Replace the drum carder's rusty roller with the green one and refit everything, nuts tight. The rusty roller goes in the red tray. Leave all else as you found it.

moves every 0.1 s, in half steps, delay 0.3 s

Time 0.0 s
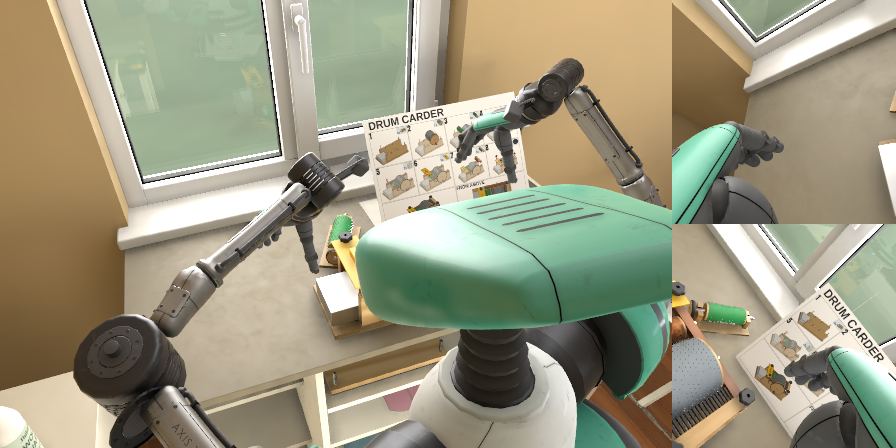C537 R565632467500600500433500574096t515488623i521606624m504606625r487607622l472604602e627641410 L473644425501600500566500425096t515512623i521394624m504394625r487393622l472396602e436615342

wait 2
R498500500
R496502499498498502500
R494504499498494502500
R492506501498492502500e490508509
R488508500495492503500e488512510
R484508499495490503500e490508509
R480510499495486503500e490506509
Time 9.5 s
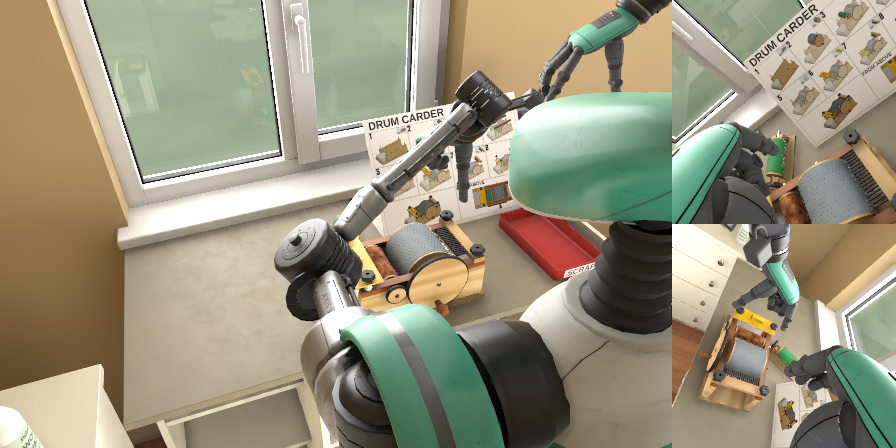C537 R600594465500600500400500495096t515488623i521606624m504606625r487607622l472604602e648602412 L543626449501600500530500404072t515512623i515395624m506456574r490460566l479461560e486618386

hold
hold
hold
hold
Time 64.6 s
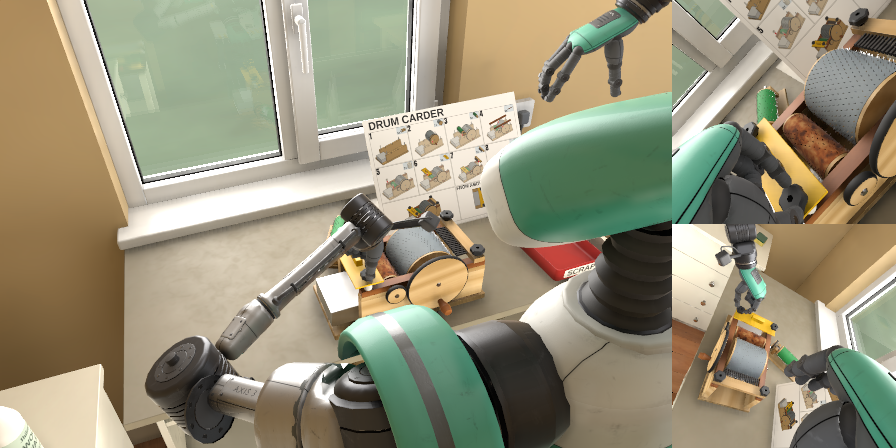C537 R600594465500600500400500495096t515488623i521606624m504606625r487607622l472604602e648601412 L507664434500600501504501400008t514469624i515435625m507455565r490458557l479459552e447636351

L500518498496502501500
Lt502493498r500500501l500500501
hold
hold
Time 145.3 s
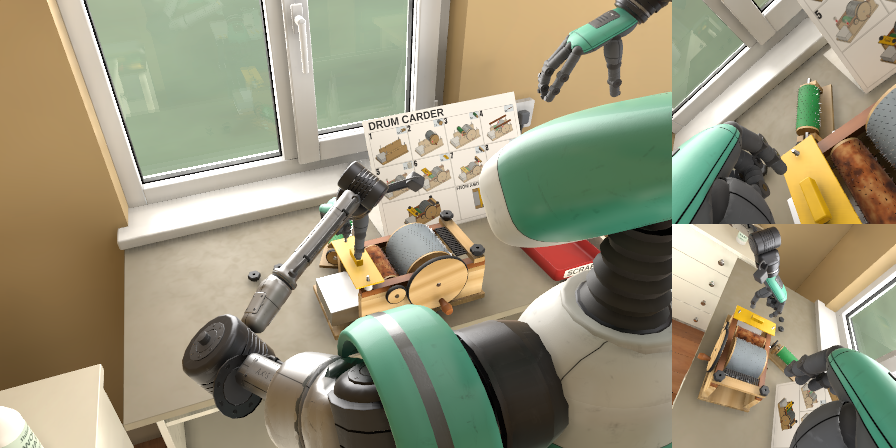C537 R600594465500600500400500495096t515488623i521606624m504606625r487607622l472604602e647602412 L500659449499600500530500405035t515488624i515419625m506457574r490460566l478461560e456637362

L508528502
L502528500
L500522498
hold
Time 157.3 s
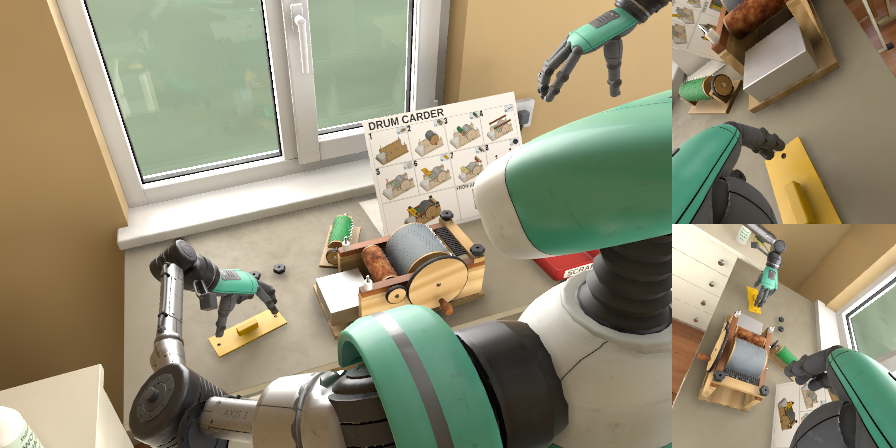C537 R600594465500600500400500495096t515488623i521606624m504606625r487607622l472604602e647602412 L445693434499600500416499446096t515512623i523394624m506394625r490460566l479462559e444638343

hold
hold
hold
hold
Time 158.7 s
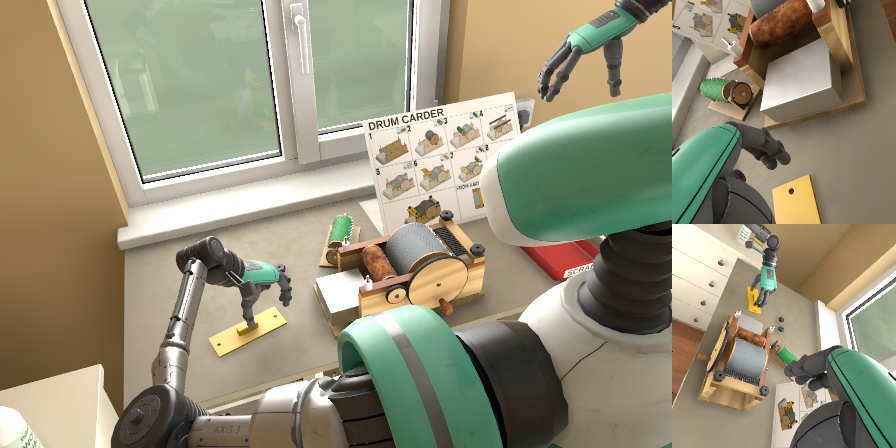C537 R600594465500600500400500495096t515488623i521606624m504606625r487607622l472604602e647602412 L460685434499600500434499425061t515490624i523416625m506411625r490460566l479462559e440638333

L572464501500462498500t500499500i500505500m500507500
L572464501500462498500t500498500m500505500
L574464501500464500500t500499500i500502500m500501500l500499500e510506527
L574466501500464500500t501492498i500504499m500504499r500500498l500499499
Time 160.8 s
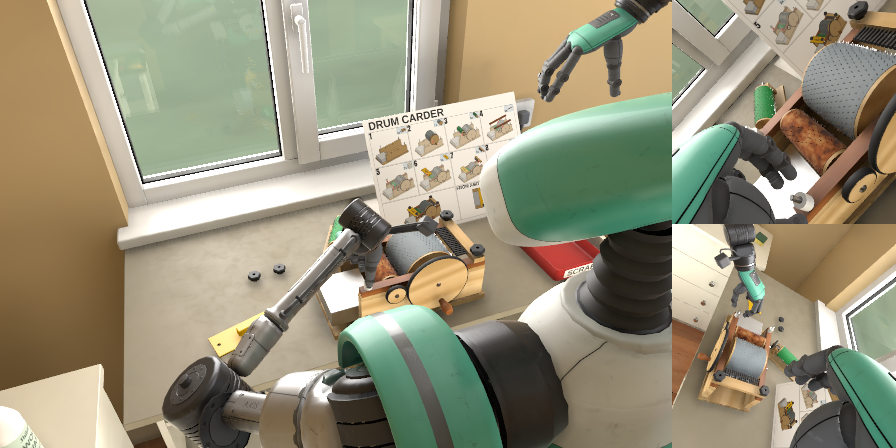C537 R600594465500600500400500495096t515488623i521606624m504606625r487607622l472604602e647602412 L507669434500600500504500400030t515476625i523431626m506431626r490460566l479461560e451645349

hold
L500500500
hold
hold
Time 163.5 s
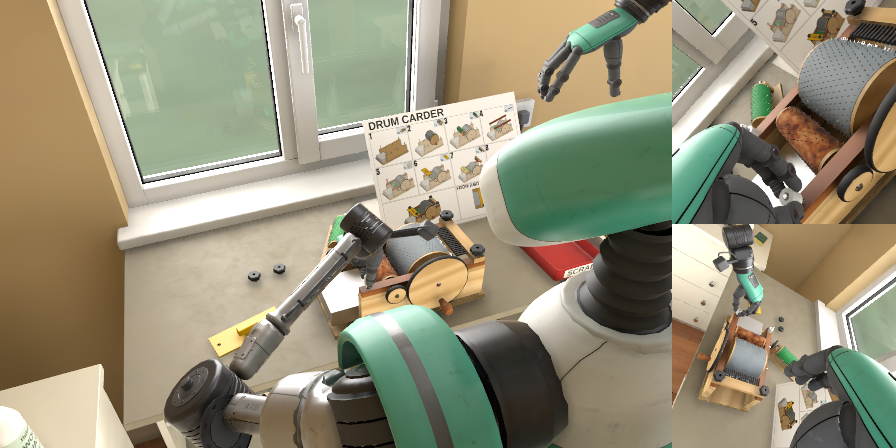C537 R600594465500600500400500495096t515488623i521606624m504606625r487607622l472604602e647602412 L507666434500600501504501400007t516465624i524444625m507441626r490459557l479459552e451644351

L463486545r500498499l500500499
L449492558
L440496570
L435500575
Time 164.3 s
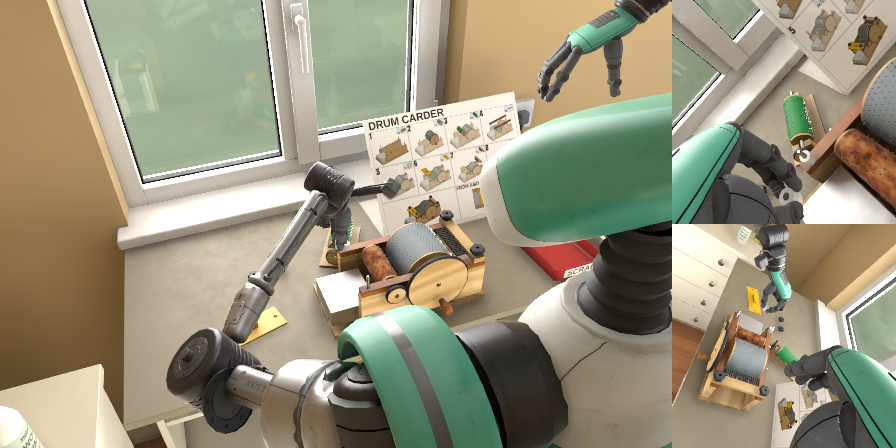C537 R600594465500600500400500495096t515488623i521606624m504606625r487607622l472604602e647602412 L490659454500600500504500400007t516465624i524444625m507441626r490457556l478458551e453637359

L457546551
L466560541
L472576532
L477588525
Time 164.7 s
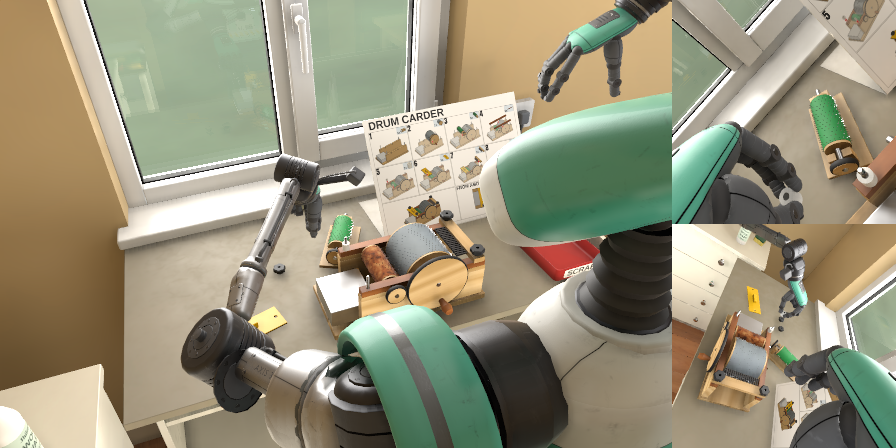C537 R600594465500600500400500495096t515488623i521606624m504606625r487607622l472604602e647602412 L478664469501600500504500400007t516465624i524444625m507441626r490457556l478458551e457635365

L484592517
L491586510
L497574503
L500554500
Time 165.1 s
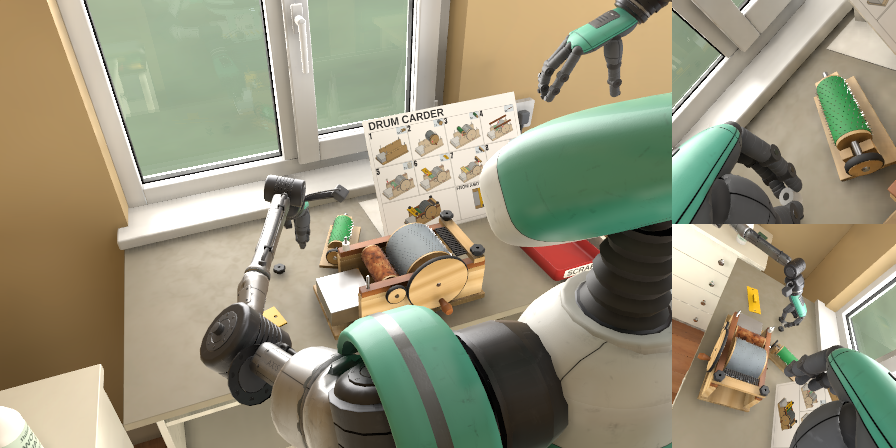C537 R600594465500600500400500495096t515488623i521606624m504606625r487607622l472604602e647602412 L472680476501600500504500400007t516465624i524444625m507441626r490457556l478458551e463639367

L500538498
L500522500
hold
hold
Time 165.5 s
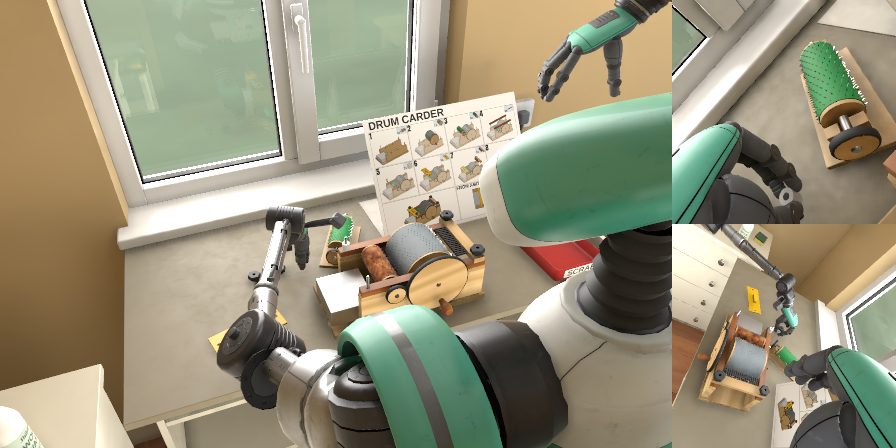C537 R600594465500600500400500495096t515488623i521606624m504606625r487607622l472604602e647602412 L472695477500600501504501400007t516465624i524444625m507441626r490457556l478458551e466642368

hold
L500502498
L500506498
L500510500e500494502
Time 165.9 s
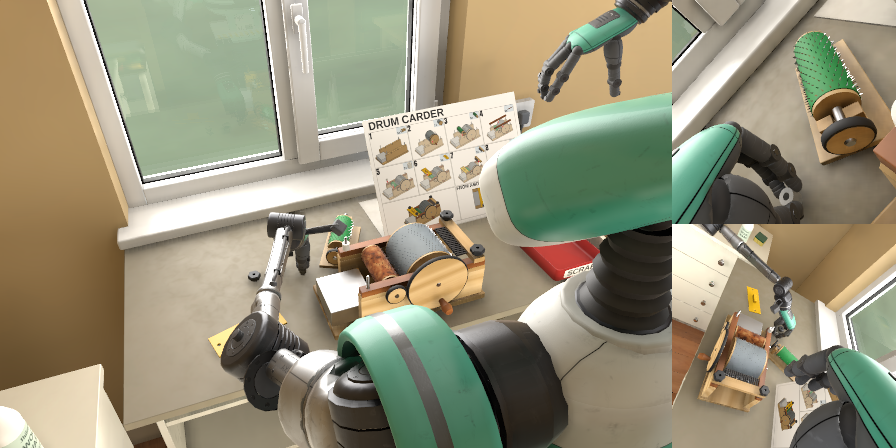C537 R600594465500600500400500495096t515488623i521606624m504606625r487607622l472604602e647602413 L472697477500600501504501400007t516465624i524444625m507441626r490457556l478458551e466642368

L500512500e499494504
L498510500e503500503
L500510500
L500498500
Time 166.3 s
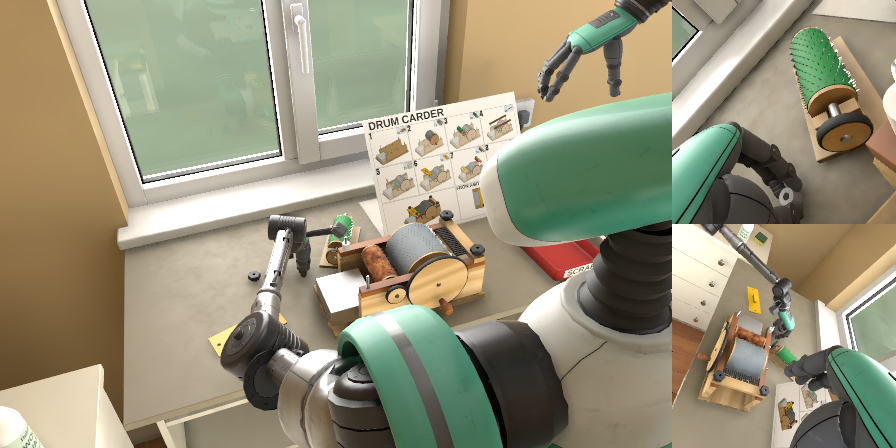C537 R600594465500600500400500495096t515488623i521606624m504606625r487607622l472604602e647602412 L472699477500600501504501400007t516465624i524444625m507441626r490457556l478458551e466642368

hold
hold
hold
L500500498
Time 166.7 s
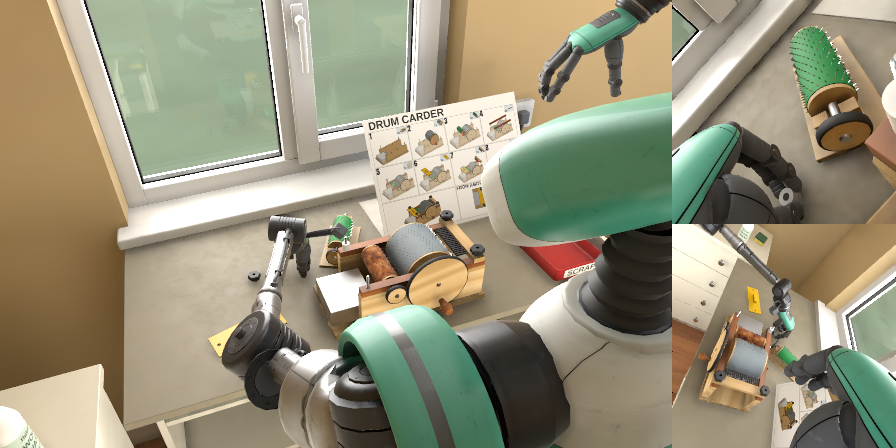C537 R600594465500600500400500495096t515488623i521606624m504606625r487607622l472604602e647602412 L472698477500600501504501400007t516465624i524444625m507442626r490457556l478458551e467642368

hold
Lt500494498i499503499m500504498
Lt500499500i500501500m500501500
Lt500501500i500499500m500499500
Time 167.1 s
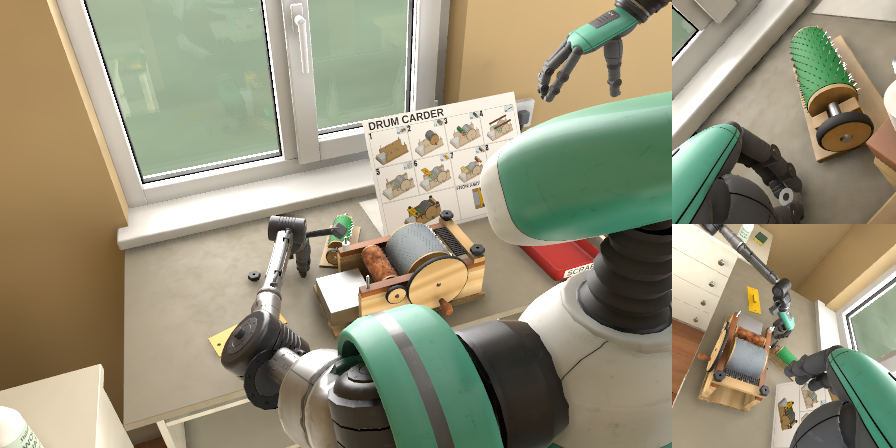C537 R600594465500600500400500495096t515488623i521606624m504606625r487607622l472604602e647602412 L472699477500600501504501400007t516465624i524444625m507442626r490457556l478458551e467642368

Lt500501500i500498500m500498500
Lt500502500i500497500m500498500
Lt500502500i500497500m500497500
Lt500507500i500490500m500493500r500501502l500501501
L500498500t500508500i500490500m500492500r500502506l501502505
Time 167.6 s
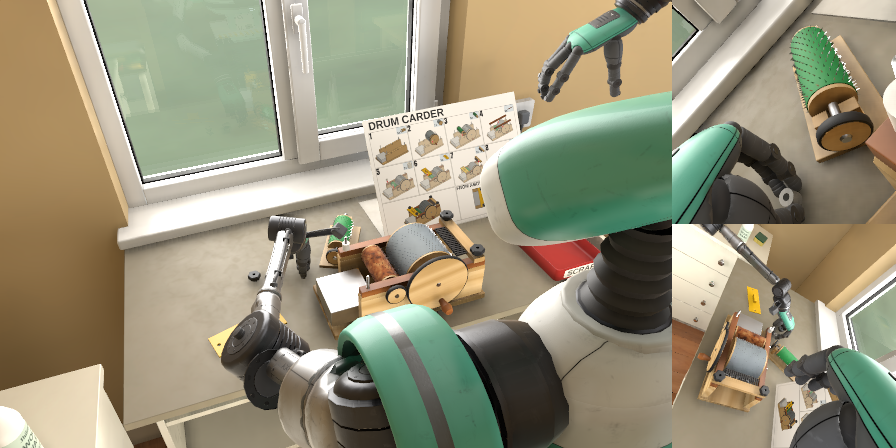C537 R600594465500600500400500495096t515488623i521606624m504606625r487607622l472604602e647602412 L472699477500600501504501400012t516468625i524441626m507439626r490457556l478458551e467642368

Lr500501504l501501504
Lr500503504l500500504
Lr500502504l500501504
hold
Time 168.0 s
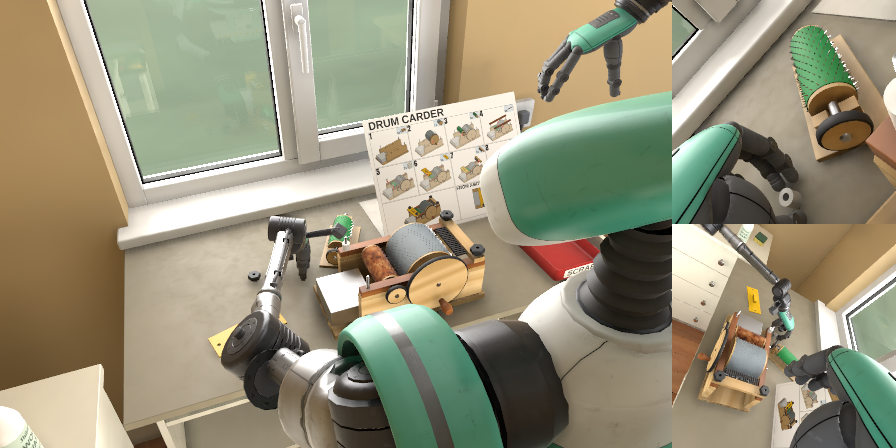C537 R600594465500600500400500495096t515488623i521606624m504606625r487607622l472604602e647602412 L472699477500600501504501400029t515475625i524431626m507431626r490458560l478460555e467642368

Li499500500l501501503
Lr500500502
hold
Lr500499501
hold
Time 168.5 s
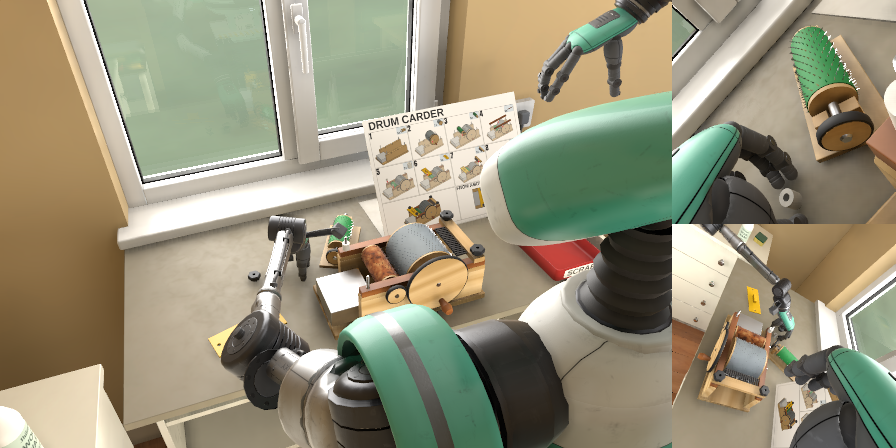C537 R600594465500600500400500495096t515488623i521606624m504606625r487607622l472604602e647602412 L472699477500600501504501400030t515476625i523431626m507431626r490460566l479461559e467642368

hold
L500482500
L502462499
L510448494
L524442487
L540436479498502500500
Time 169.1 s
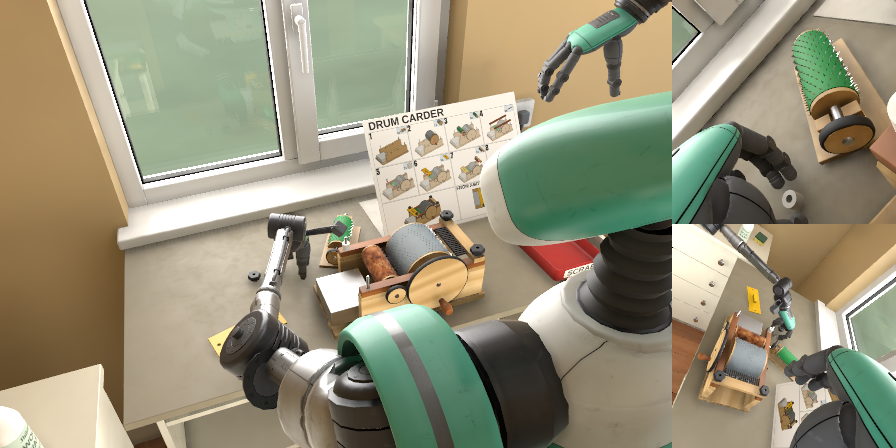C537 R600594465500600500400500495096t515488623i521606624m504606625r487607622l472604602e647602412 L472693476500600501504501400030t515476625i523431626m507431626r490460566l479461559e465641367

L554430472
L563426470e483488494
L563428470e486484499
L556436472
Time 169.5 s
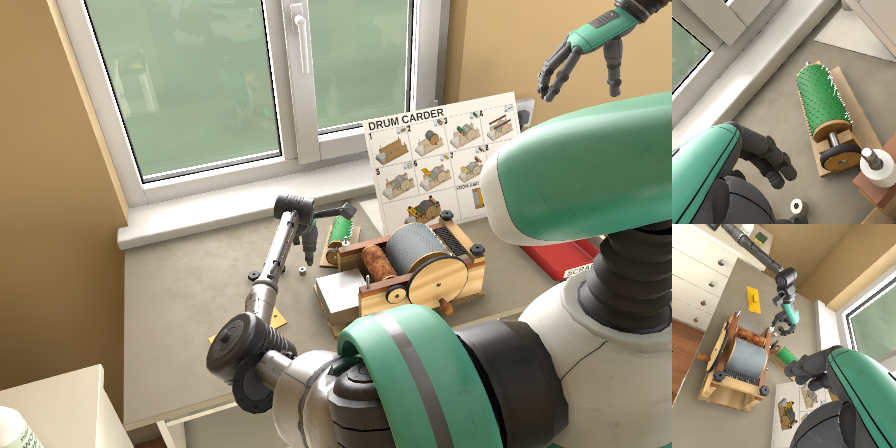C537 R600594465500600500400500495096t515488623i521606624m504606625r487607622l472604602e647602412 L482679471500600501504501400030t515476625i523431626m507431626r490460566l479461559e461640365

L547448476
L535460484
L523474489
L512488493
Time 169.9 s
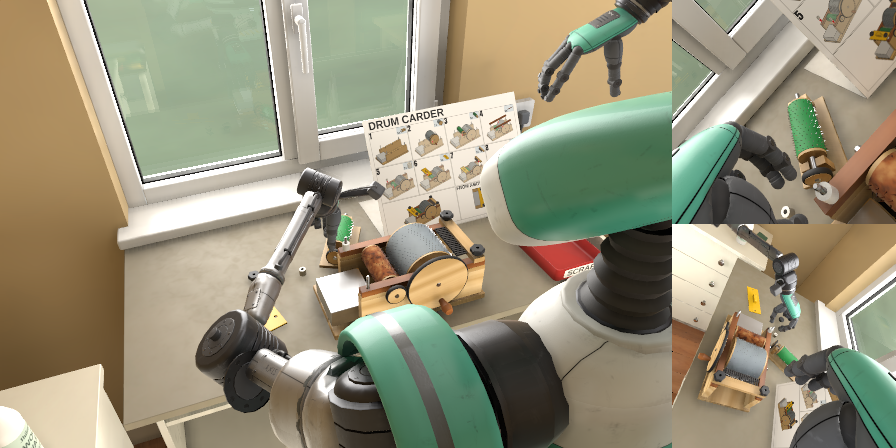C537 R600594465500600500400500495096t515488623i521606624m504606625r487607622l472604602e647602412 L493666466500600501503501400030t515476625i523431626m507431626r490460566l479461559e459638365

hold
L500498500
hold
L502500500
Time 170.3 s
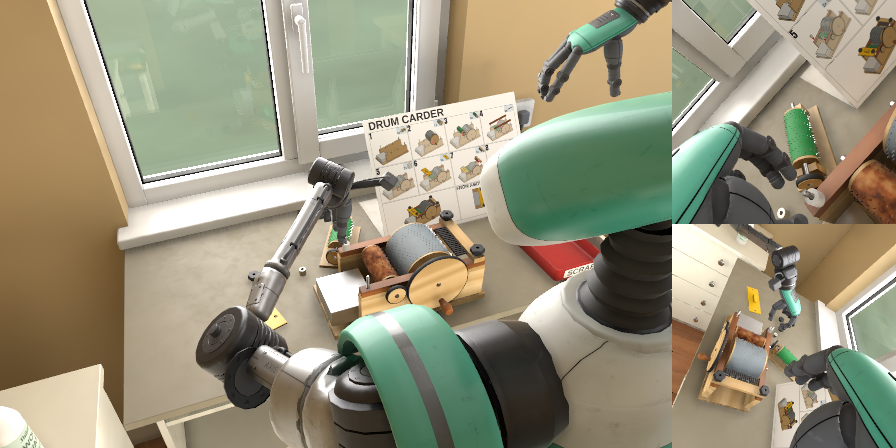C537 R600594465500600500400500495096t515488623i521606624m504606625r487607622l472604602e647602412 L495664464500600500503500400030t515476625i523431626m507431626r490460566l479461559e459637365

L510508500500500502500
L518518502
L514526501
L508528500
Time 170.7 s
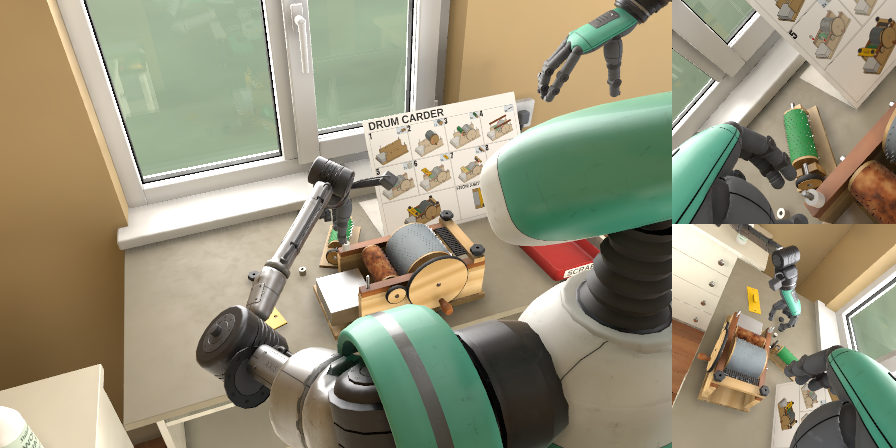C537 R600594465500600500400500495096t515488623i521606624m504606625r487607622l472604602e647602412 L496664465500600500503500400030t515476625i523431626m507431626r490460566l479461559e460637366

L502526500
L500520500
L500512500
hold
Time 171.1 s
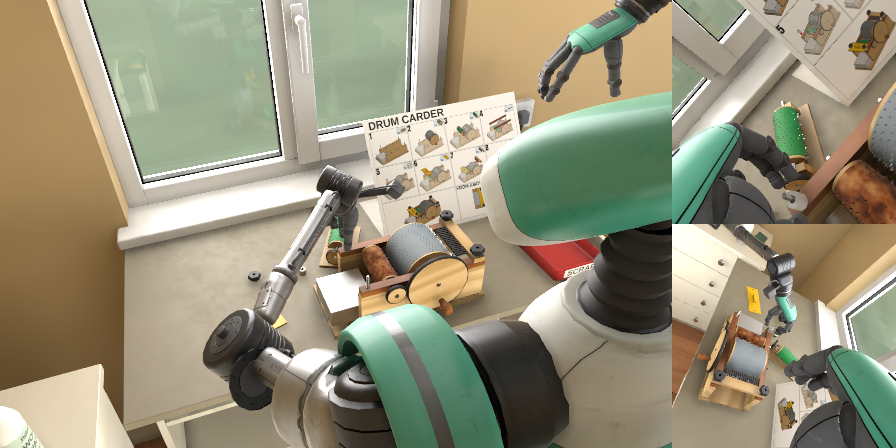C537 R600594465500600500400500495096t515488623i521606624m504606625r487607622l472604602e647602412 L498670465499600500503500400030t515476625i523431626m507431626r490460566l479461559e461639366

hold
L500498498
Lt500496500i500503500m500504500
Lt500494500i500505500m500506500
L500500498i500506500m500506500
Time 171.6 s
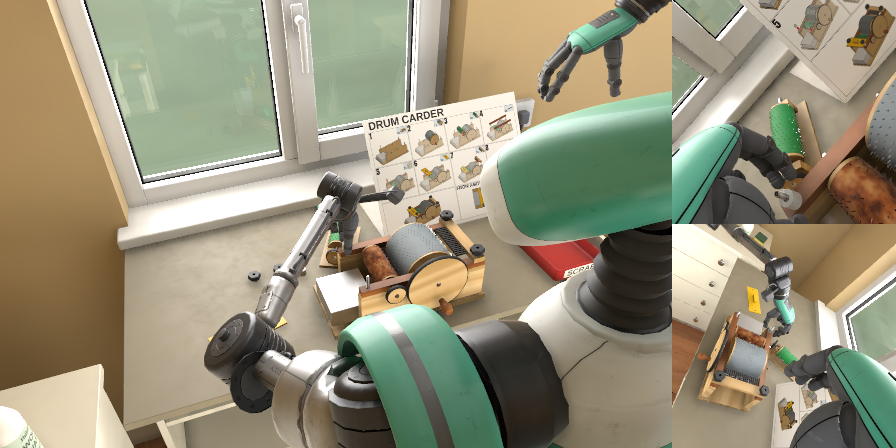C537 R600594465500600500400500495096t515488623i521606624m504606625r487607622l472604602e647602412 L498672465499600500503500400030t515476625i523431626m507431626r490460566l479461559e462640365

Lt499495500i500506500m500506500
Lt499495500i500506500m500506500
Lt500495500i500506500m500507499
Lt500495500i500506500m500501499
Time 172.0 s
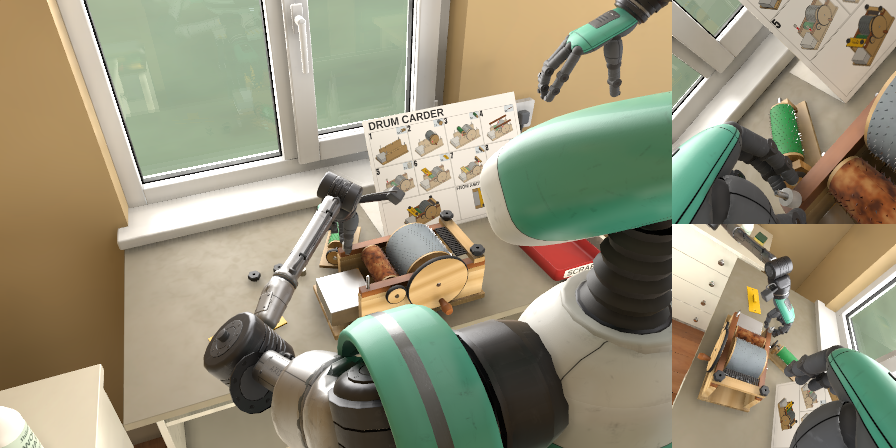C537 R600594465500600500400500495096t515488623i521606624m504606625r487607622l472604602e647602412 L498672465499600500503500400017t515470625i523437626m507438626r490460566l479461559e461640365

Lt500495500i500506500
Lt500497499i500502499m499505498
Lt501493497i499503498m499508497r500500498l500500498
Lt501492497r500500497l501500497
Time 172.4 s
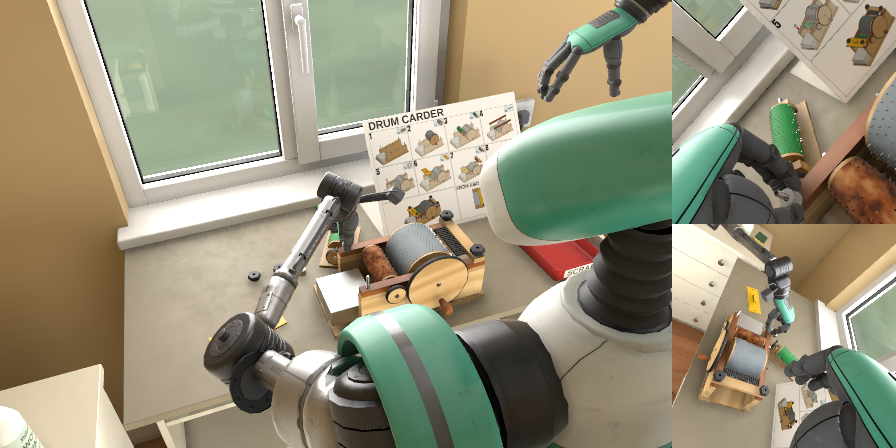C537 R600594465500600500400500495096t515488623i521606624m504606625r487607622l472604602e647602412 L498672465499600500503500400009t515465625i524444626m507439626r490460566l479461559e462640365

L500490498i499504498r500500497
L500474498i499503499r500500497l501499497
L500460498i499504499r500500497
L500448498i499503499m500506498r500500497l500500498
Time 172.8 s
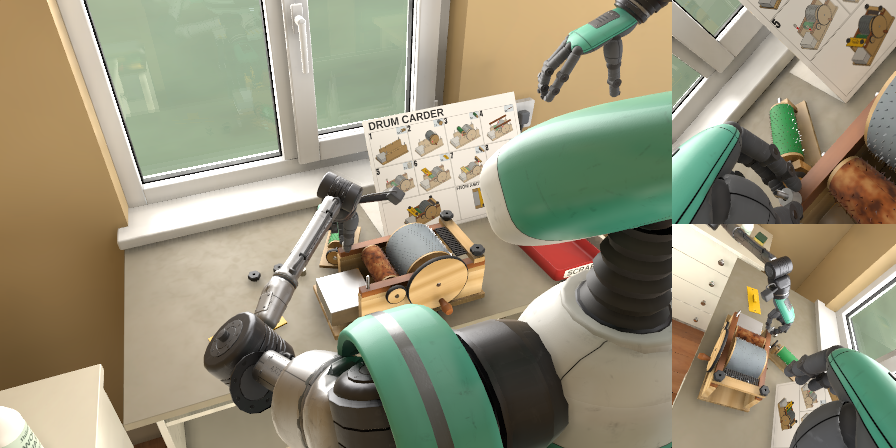C537 R600594465500600500400500495096t515488623i521606624m504606625r487607622l472604602e647602412 L498671465499600500503500400007t515465624i524443625m506440626r490460563l479461557e461640365

L495450495r500500497l500500498
L486464489
L469478482
L451486474r500499498l500499498
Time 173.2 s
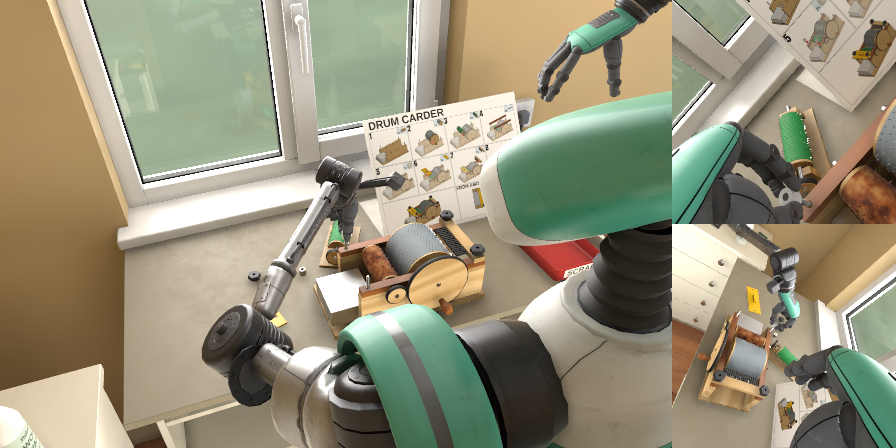C537 R600594465500600500400500495096t515488623i521606624m504606625r487607622l472604602e647602412 L498662464499600500503500400007t515465624i523444625m506441626r490460559l479460554e461637367

L440494465
L434498460
L436506460r499498499l500499499e458496451
L442516466
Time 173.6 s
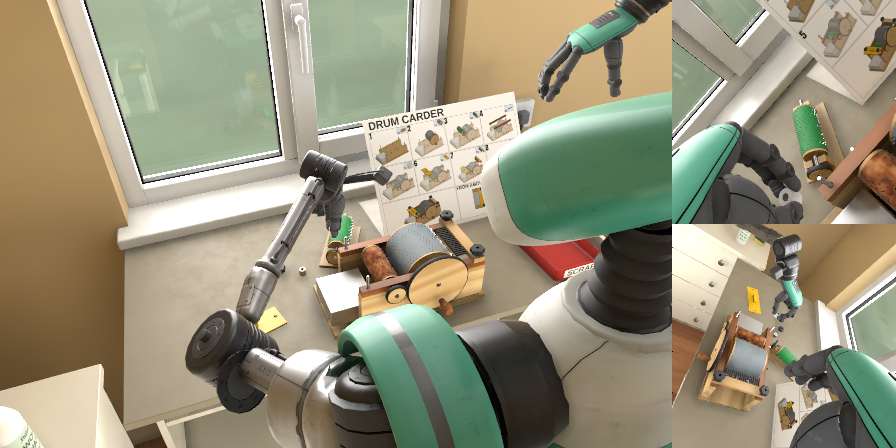C537 R600594465500600500400500495096t515488623i521606624m504606625r487607622l472604602e647602412 L488658459499600500503500400007t515465624i523444625m506441626r490459557l479459552e454636361

L453530472
L462544477498500501500
L468560480
L473576483
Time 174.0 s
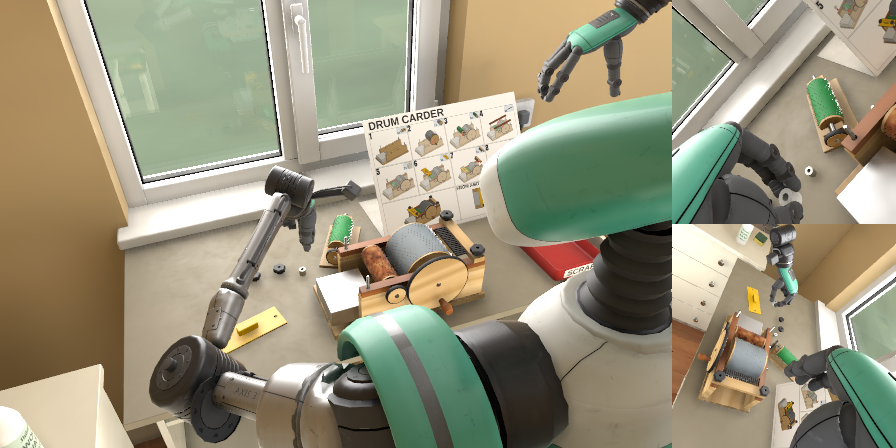C537 R600594465500600500400500495096t515488623i521606624m504606625r487607622l472604602e647602412 L476662451499600500503500400007t515465624i523444625m506441626r490457556l478458551e447637350

L480586489
L485590492
L491584494t499493498
L497572497
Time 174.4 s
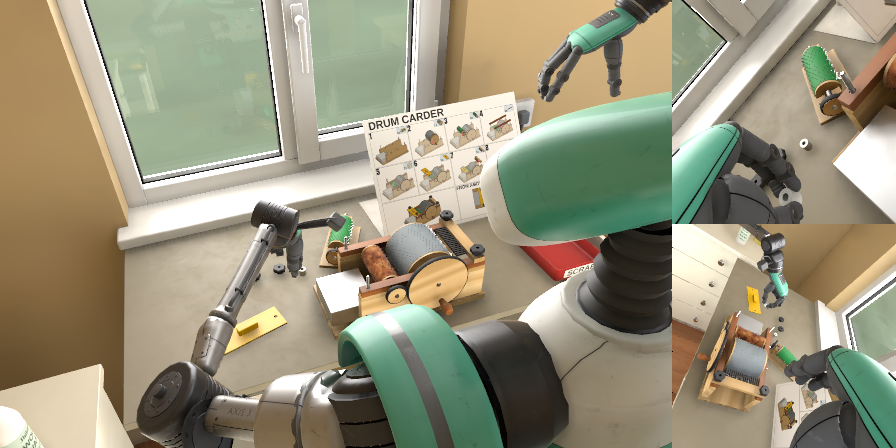C537 R600594465500600500400500495096t515488623i521606624m504606625r487607622l472604602e647602412 L470678448499600499503499400007t515465624i523444625m506441626r490457556l478458551e446641343

L500554500
L500536498
L500520498
hold
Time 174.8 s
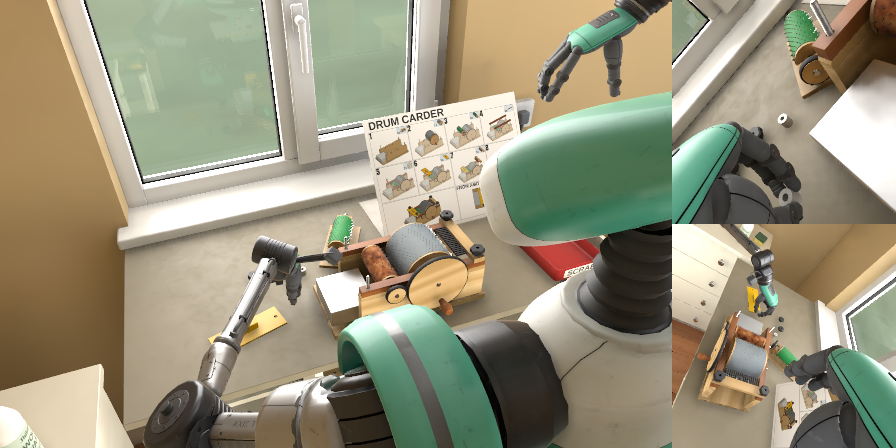C537 R600594465500600500400500495096t515488623i521606624m504606625r487607622l472604602e647602412 L468694447499600499504499400008t515465624i523444625m506441626r490457556l478458551e448646341

hold
hold
L500502500
L500506500
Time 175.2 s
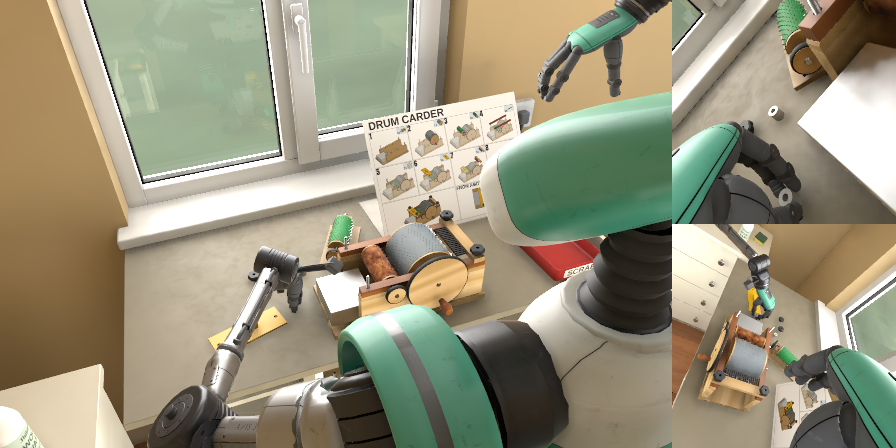C537 R600594465500600500400500495096t515488623i521606624m504606625r487607622l472604602e647602412 L469696447499600499504499400008t515465624i523444625m506441626r490457556l478458551e448646341

L500510500
L500510500
L500510500
L500512500
L500500500
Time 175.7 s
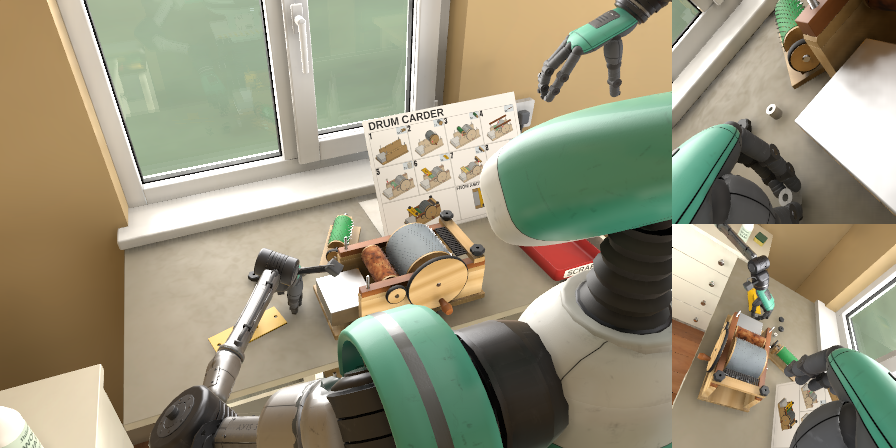C537 R600594465500600500400500495096t515488623i521606624m504606625r487607622l472604602e647602412 L468698447499600499504499400008t515465624i523444625m506441626r490457556l478458551e449647341

Lt500491497
hold
hold
hold
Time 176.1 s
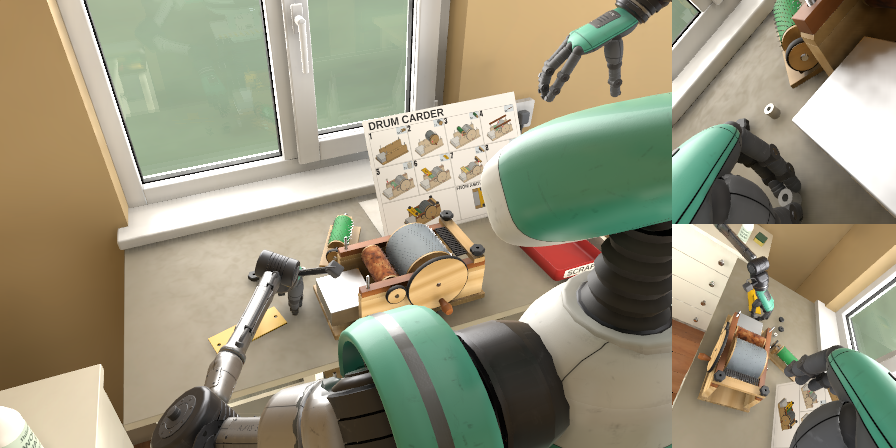C537 R600594465500600500400500495096t515488623i521606624m504606625r487607622l472604602e647602412 L469699447499600499504499400007t515465624i523444625m506441626r490457556l478458551e449647341

hold
hold
Lt500496499i500501500m500502499
L500500498t500501500i500499500m500499500
Lt500501500i500499500
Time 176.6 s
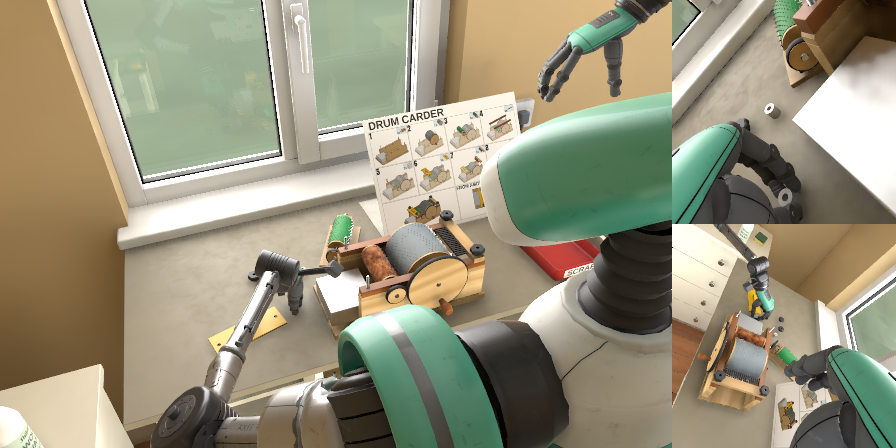C537 R600594465500600500400500495096t515488623i521606624m504606625r487607622l472604602e647602412 L469699447499600499504499400007t515465624i523444625m506441626r490457556l478458551e449647341

Lt500502500i500498500m500498500
Lt500502500i500498500m500498500
Lt500504500i500496500m500496500
L500498500t500509500i500490500m500492500r500501502l500501504
Lt500507500i500490500r500502506l500501503
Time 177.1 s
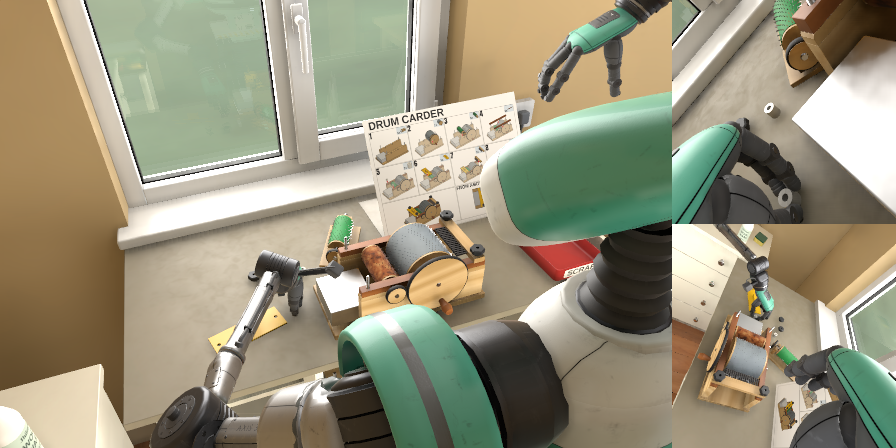C537 R600594465500600500400500495096t515488623i521606624m504606625r487607622l472604602e647602412 L469699447499600499504499400012t514468624i523442625m506438626r490457556l478458551e449647341

Lm500496499r500500505l501502506
Lt501501500r500500502l501501503
Lr500500502l500500503
Lr500500502l500500502
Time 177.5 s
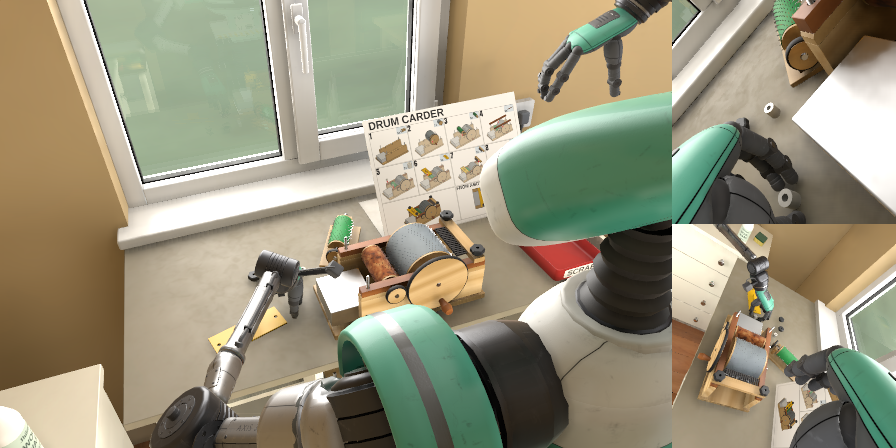C537 R600594465500600500400500495096t515488623i521606624m504606625r487607622l472604602e647602412 L469699447499600499504499400029t514475624i523431625m506431626r490459561l478460555e449647341

Lr500500502l501501502
Lr500500502l501500501
Ll501500501
Ll500500501
Lr500501501
hold
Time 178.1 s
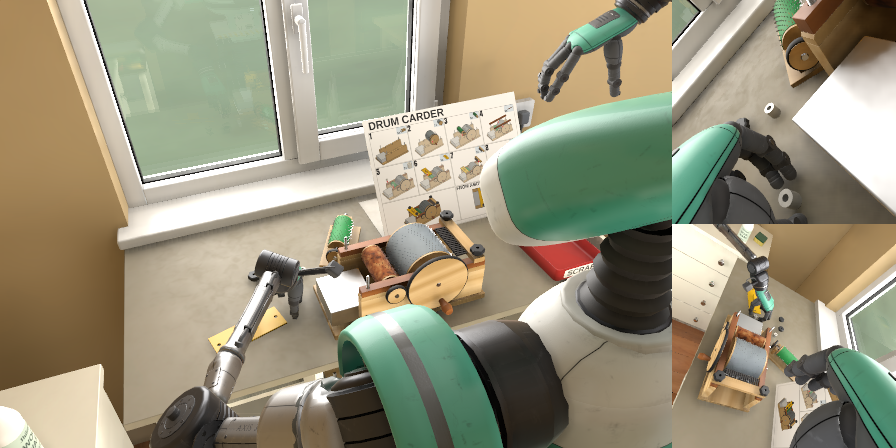C537 R600594465500600500400500495096t515488623i521606624m504606625r487607622l472604602e647602412 L469699447499600499504499400030t515475624i523431625m506431625r490459565l478461560e449647341

Lr500501501
Rm500497500
Ri498500500m500480498r500487501l500497502
Ri496500500m500453483r500460494l502476507
Ri495500500m502445459r502440468l506444494
Rm503462455r503451451l507440465
Ri498500500m502486469r503477455l504464454
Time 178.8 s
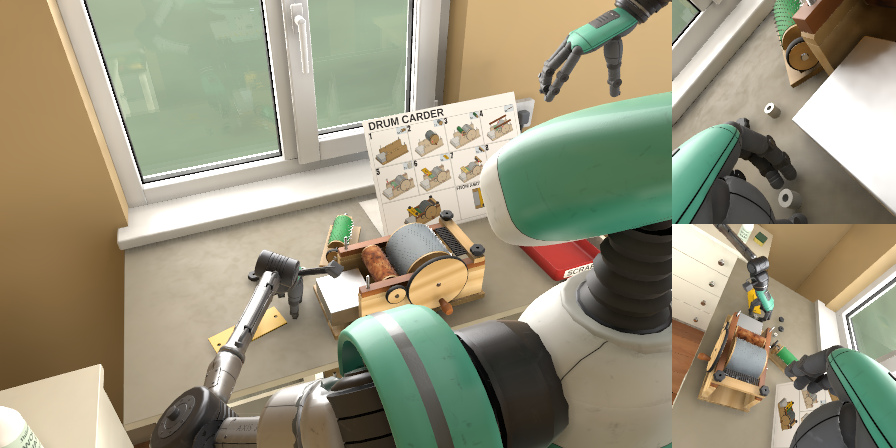C537 R600594465500600500400500495090t515488623i519606624m504581621r487588622l472597606e647602412 L469699447499600499504499400030t515475624i523431625m506431625r490460566l479461560e449647341

Rl501492468
Rm500500496l500501486
Rt500501500i500499500r500500497
R494508499t500506502i500493502 L500498500
